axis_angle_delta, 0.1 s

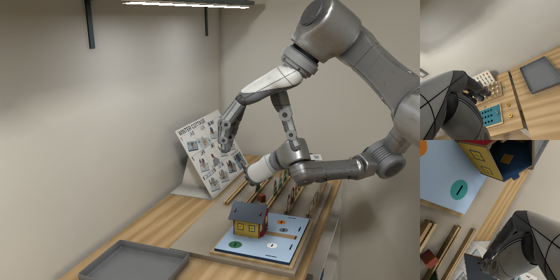R 626 -389 937, 24 -88 -41, 84 40 -37, 0, tips 17 43 134, 18 58 135, 7 49 68, -12 47 60. L 589 251 1248, 0 0 -100, -100 0 0, 104, tips 9 10 133, 25 -112 135, 6 -113 135, -11 -113 131. Base. Camera 575 996 1465, 14 -95 -27, -99 -13 -3

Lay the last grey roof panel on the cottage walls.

right position: -1.3 3.0 0.7; rotation: -0.23 0.46 0.86 9.4; thumb: 0.0 0.9 -0.2; index: 0.1 -0.8 -0.3; middle: 0.0 0.0 0.0; ring: 0.0 0.0 0.0
left position: 0.0 0.0 0.0
base: 0.0 0.0 0.0
